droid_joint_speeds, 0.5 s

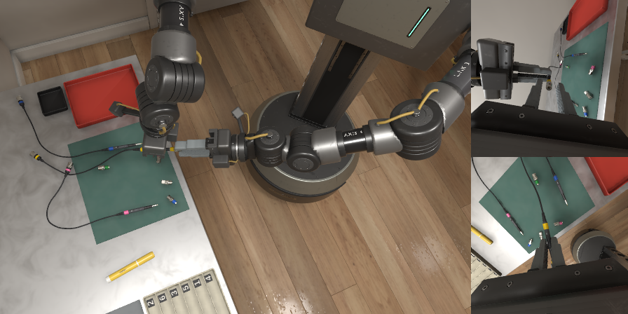R joints 115 30 -128 73 -75 22 19, 623 -387 145, 3 -11 -99, -94 -34 0, 9. L joints 86 -16 -120 59 13 -7 -167, 601 -330 146, 34 -92 -21, -7 20 -98, 28. Torso joints 717. Camera 931 -140 996, -39 -7 -92, -37 92 9

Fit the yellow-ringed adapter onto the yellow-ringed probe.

[0.06, 0.13, -0.03, 0.10, 0.02, -0.07, -0.12, 1.00, 0.13, 0.22, 0.00, 0.44, 0.03, -0.18, -0.03, 0.75, 0.000]
